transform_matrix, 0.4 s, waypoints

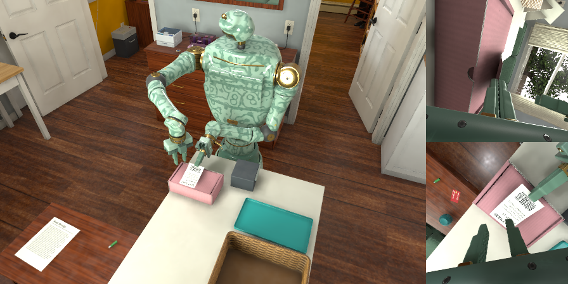R 575 -83 192, 0 -1 -100, -82 57 0, 28. L 491 -46 101, 95 0 -32, 32 1 95, 0. Base. Camera 1352 415 1088, -69 -30 -66, -40 92 -1
right matrix: -0.566 -0.824 -0.002 0.575 -0.824 0.566 -0.008 -0.083 0.008 -0.003 -1.000 0.192; gripper: 0.028
left matrix: 0.001 0.315 0.949 0.491 1.000 0.006 -0.003 -0.046 -0.006 0.949 -0.315 0.101; gripper: 0.000
base: 0.000 0.000 0.000

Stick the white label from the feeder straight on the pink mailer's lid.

left matrix: 0.003 0.314 0.949 0.490 1.000 0.005 -0.004 -0.046 -0.006 0.949 -0.314 0.093
